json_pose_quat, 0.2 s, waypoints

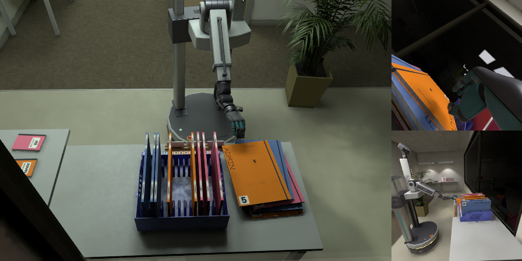R 726 -42 130, 78 -10 -62, 62 17 76, 26, tips 15 27 122, 21 68 123, 4 68 123, -13 69 119, -28 70 108. Base. Camera 1650 -549 1359, -62 18 -76, 24 97 3
{"arm": {"position": [0.726, -0.042, 0.130], "rotation": [0.362, 0.596, 0.673, 0.248], "gripper": 0.026, "thumb": [0.015, 0.027, 0.122], "index": [0.021, 0.068, 0.123], "middle": [0.004, 0.068, 0.123], "ring": [-0.013, 0.069, 0.119], "little": [-0.028, 0.070, 0.108]}, "base": [0.000, 0.000, 0.000]}

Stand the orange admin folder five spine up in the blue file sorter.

{"arm": {"position": [0.701, -0.071, 0.131], "rotation": [0.365, 0.656, 0.593, 0.290], "ring": [-0.013, 0.068, 0.119]}}
